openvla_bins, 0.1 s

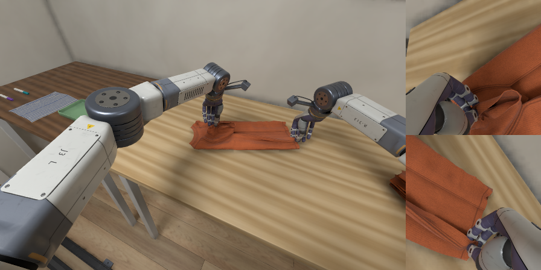R 371 19 695, -3 91 40, 11 -40 91, 0, tips 16 49 120, 25 59 125, 4 57 125, -12 52 122, -28 54 109. L 55 -44 726, 0 92 40, -1 40 -92, 0, tips 14 -50 120, 22 -59 126, 3 -57 125, -12 -52 122, -28 -54 110. Base. Camera 510, 0 -75 -66

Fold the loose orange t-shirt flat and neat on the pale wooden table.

128 129 130 126 128 128 1 128 128 128 128 128 128 128 128 128 128 128 128 128 128 128 128 129 133 127 128 128 0 128 128 128 128 128 128 128 128 128 128 128 128 128 128 128 128 128 128
